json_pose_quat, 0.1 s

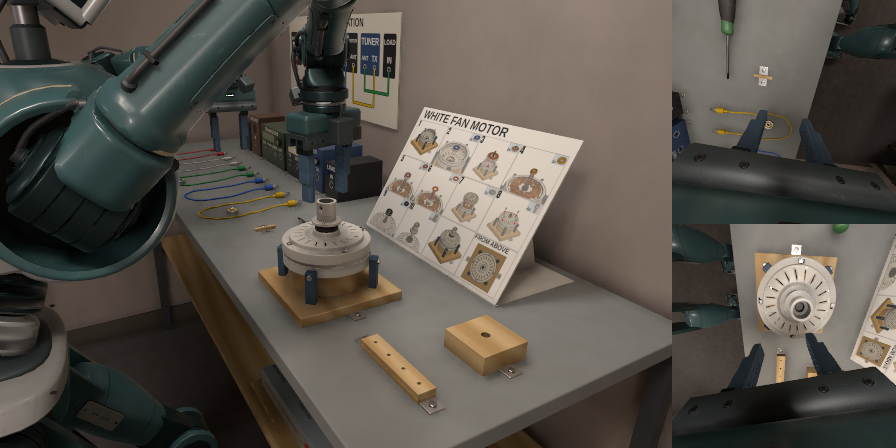R 388 -58 201, 1 1 -100, 96 28 1, 59. L 354 328 200, -1 1 -100, -100 5 1, 46. Base. Camera 50 -731 436, 44 82 -36, 88 -47 0
{"right": {"position": [0.388, -0.058, 0.201], "rotation": [0.001, 0.601, 0.799, 0.005], "gripper": 0.059}, "left": {"position": [0.354, 0.328, 0.200], "rotation": [0.002, 0.689, -0.725, -0.005], "gripper": 0.046}, "base": [0.000, 0.000, 0.000]}

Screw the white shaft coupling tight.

{"right": {"position": [0.366, -0.096, 0.212], "rotation": [0.000, 0.601, 0.800, 0.003], "gripper": 0.070}}
